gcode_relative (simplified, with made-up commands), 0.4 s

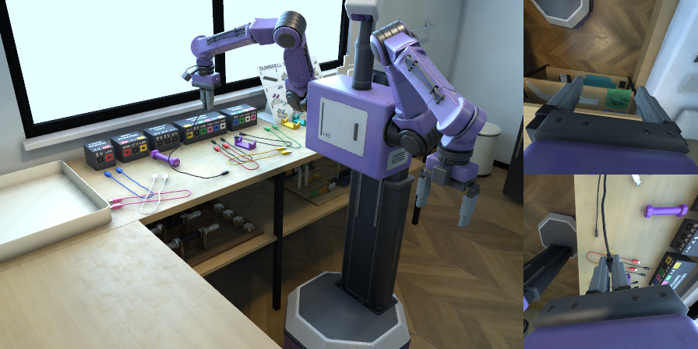R 331 -475 271, -5 -2 -100, 37 -93 0, 11. L 329 487 278, 0 0 -100, 0 100 0, 94. Base. Camera 1187 921 801, -56 -70 -45, -78 62 0

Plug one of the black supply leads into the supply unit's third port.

T1 G91 G1 X-1.5 Y-56.1 Z25.2 A-0.3 B-0.1 C24.5 S0.0
